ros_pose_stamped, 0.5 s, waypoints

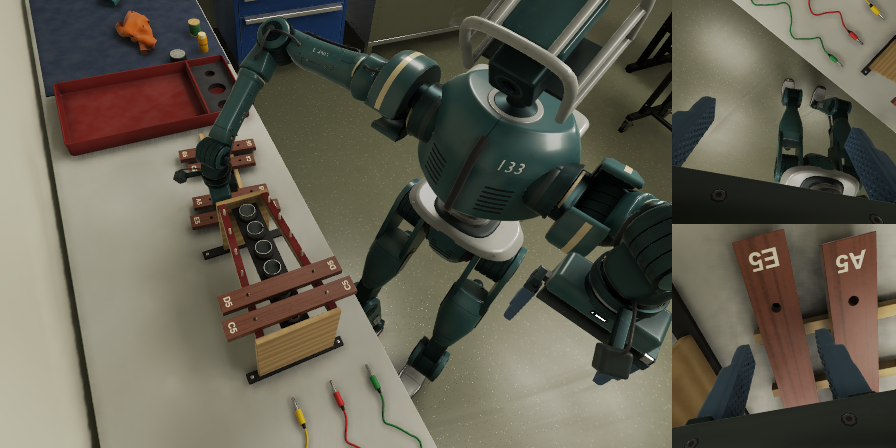R 338 -495 51, -1 -1 -100, -50 -87 1, 52. L 401 249 523, 0 0 -100, 0 -100 0, 110. Base. Camera 776 146 1029, -50 -32 -80, -65 76 10
right_pose: {position: {x: 0.3380, y: -0.4950, z: 0.0514}, orientation: {x: 0.966, y: -0.258, z: -0.002, w: 0.004}}
right_gripper: {position: 0.0523}
left_pose: {position: {x: 0.4013, y: 0.2489, z: 0.5228}, orientation: {x: 1.000, y: 0.000, z: 0.000, w: 0.000}}
left_gripper: {position: 0.1100}
base: {forward: 0.0000, left: 0.0000, turn_left: 0.000}

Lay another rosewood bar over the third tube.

right_pose: {position: {x: 0.3354, y: -0.4931, z: 0.0266}, orientation: {x: 0.966, y: -0.258, z: -0.002, w: 0.004}}
base: {forward: -0.0001, left: -0.0001, turn_left: 0.000}
